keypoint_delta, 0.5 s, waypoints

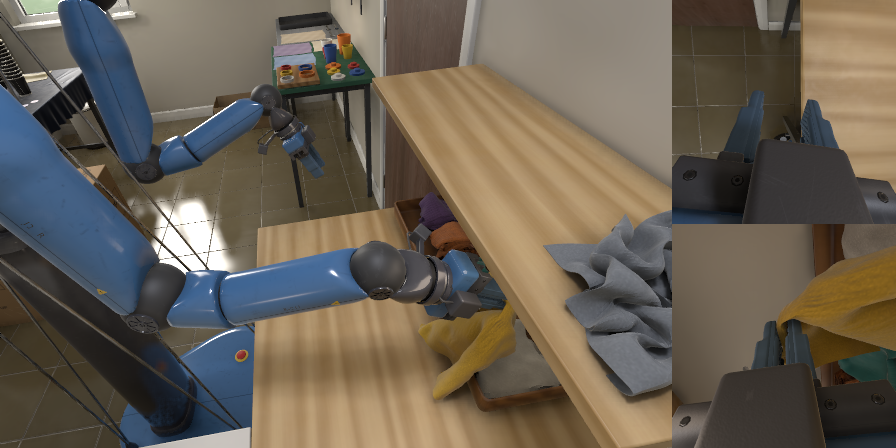R 221 470 359, 87 47 13, -46 88 -9, 9. L -90 528 865, 47 88 -2, -4 0 -100, 38. Base. Camera 668, -5 65 76, 100 8 0

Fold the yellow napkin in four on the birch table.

R583518503495509500498501501 L500500500 B500500500
